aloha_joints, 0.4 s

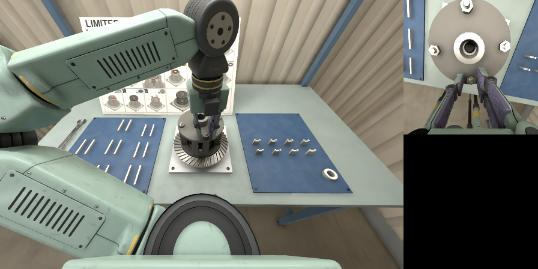R joints -76 115 52 129 46 100 -78, 496 -11 162, 0 0 -100, 21 -98 0, 26. Torso joints 590. Base. Head 0 50. Camera 233 0 459, 64 0 -77, 0 -100 0
[-1.318, 2.008, 0.904, 2.258, 0.808, 1.739, -1.367, 0.22, 0.590, 0.000, 0.000, 0.000, 0.001, 0.873]

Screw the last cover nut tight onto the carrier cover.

[-1.321, 2.010, 0.904, 2.257, 0.806, 1.737, -1.371, 0.07, 0.590, 0.000, 0.000, 0.000, 0.001, 0.873]
